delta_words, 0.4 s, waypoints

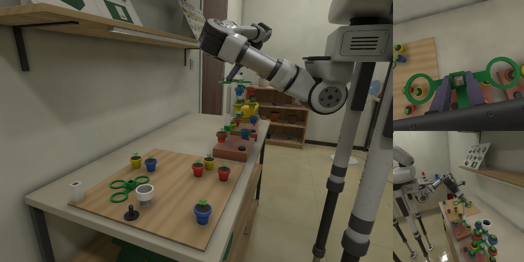R 159 67 1057, -52 83 22, 38 -1 93, 24. Base. Camera 434, 0 30 95, 100 -1 0

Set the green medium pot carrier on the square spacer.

R right 1 down 86 near 1 tipaway 0 close 6 B500500500
